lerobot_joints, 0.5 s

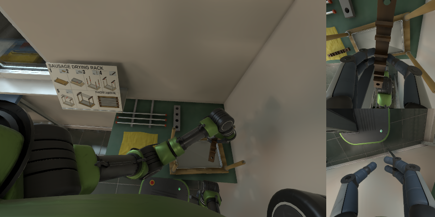R joints 0 -30 78 0 -84 0, 105 -221 750, 7 0 -100, 100 0 7, 16, tips 0 -18 145, 12 16 146, -12 16 146. L joints -51 19 88 23 -83 137, 391 -211 1070, 2 12 -99, -10 -99 -12, 20, tips 0 20 145, 12 -17 146, -12 -17 146. Torso joints 836. Base. Camera 97 12 1825, 49 10 -86, 20 -98 0
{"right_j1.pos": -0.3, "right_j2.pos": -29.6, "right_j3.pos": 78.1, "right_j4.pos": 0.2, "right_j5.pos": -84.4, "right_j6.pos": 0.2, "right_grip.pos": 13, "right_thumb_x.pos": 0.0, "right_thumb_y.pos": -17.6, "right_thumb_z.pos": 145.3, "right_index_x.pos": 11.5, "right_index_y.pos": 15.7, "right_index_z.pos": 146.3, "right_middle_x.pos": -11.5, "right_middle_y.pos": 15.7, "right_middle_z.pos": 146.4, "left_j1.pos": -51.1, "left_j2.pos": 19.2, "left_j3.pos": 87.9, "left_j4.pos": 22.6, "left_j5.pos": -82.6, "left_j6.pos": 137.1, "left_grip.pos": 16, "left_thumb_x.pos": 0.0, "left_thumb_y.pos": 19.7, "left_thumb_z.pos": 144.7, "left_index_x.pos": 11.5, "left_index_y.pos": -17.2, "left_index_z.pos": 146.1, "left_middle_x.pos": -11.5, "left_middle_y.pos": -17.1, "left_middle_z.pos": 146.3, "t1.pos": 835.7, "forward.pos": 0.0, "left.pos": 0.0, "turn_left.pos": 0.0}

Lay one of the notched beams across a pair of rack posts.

{"right_j1.pos": -0.5, "right_j2.pos": -29.6, "right_j3.pos": 78.1, "right_j4.pos": 0.4, "right_j5.pos": -84.4, "right_j6.pos": 0.4, "right_grip.pos": 13, "right_thumb_x.pos": 0.0, "right_thumb_y.pos": -17.6, "right_thumb_z.pos": 145.3, "right_index_x.pos": 11.5, "right_index_y.pos": 15.3, "right_index_z.pos": 146.3, "right_middle_x.pos": -11.5, "right_middle_y.pos": 15.3, "right_middle_z.pos": 146.4, "left_j1.pos": -55.5, "left_j2.pos": 30.0, "left_j3.pos": 79.2, "left_j4.pos": 12.9, "left_j5.pos": -76.6, "left_j6.pos": 158.5, "left_grip.pos": 4, "left_thumb_x.pos": 0.0, "left_thumb_y.pos": -6.8, "left_thumb_z.pos": 132.5, "left_index_x.pos": 11.5, "left_index_y.pos": 2.1, "left_index_z.pos": 137.6, "left_middle_x.pos": -11.5, "left_middle_y.pos": 4.2, "left_middle_z.pos": 137.4, "t1.pos": 835.7, "forward.pos": 0.1, "left.pos": 0.0, "turn_left.pos": 0.0}
